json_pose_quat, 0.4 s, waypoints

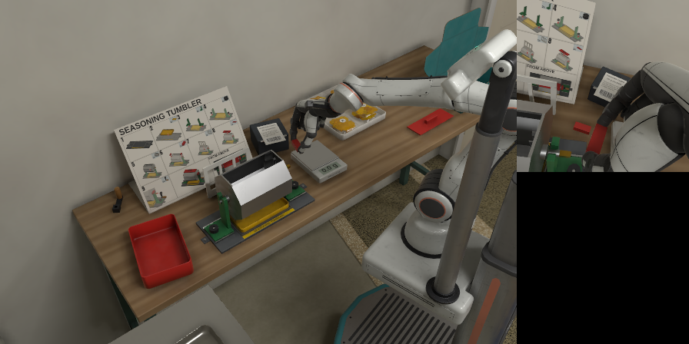R 508 71 205, 17 29 -94, 88 -48 1, 24, tips 23 36 176, 23 97 178, 9 64 89, -14 61 79, -31 59 72. Base. Camera -299 1076 1218, 53 -53 -66, -75 -66 -7
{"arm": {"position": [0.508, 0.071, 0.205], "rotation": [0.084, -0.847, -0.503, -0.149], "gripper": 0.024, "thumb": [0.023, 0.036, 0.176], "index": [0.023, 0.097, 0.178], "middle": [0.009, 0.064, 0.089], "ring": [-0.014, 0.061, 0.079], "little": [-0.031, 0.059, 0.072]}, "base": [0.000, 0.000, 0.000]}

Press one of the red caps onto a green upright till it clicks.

{"arm": {"position": [0.522, 0.130, 0.196], "rotation": [0.108, -0.782, -0.597, -0.141], "gripper": 0.008, "thumb": [0.024, 0.065, 0.168], "index": [0.026, 0.067, 0.168], "middle": [0.009, 0.063, 0.089], "ring": [-0.015, 0.062, 0.079], "little": [-0.030, 0.059, 0.073]}, "base": [0.000, 0.001, 0.000]}
